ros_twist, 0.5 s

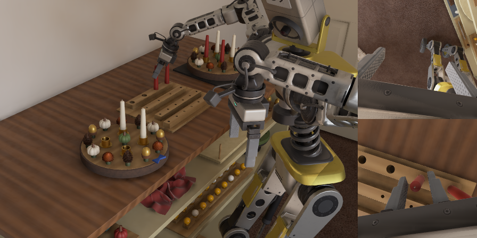R 350 -643 103, 41 -11 -91, -26 -97 0, 36. L 296 341 356, 0 0 -100, 0 -100 0, 110. Base. Camera 608 1184 914, -17 -86 -49, -98 18 3

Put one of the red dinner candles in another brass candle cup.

right_twist: {linear: {x: -0.001, y: -0.002, z: -0.001}, angular: {x: 0.00, y: 0.00, z: 0.00}}
right_gripper: {position: 0.000}
left_twist: {linear: {x: 0.000, y: 0.000, z: 0.000}, angular: {x: 0.00, y: 0.00, z: 0.00}}
left_gripper: {position: 0.110}
cmd_vel: {linear: {x: 0.000, y: 0.000}, angular: {z: 0.000}}
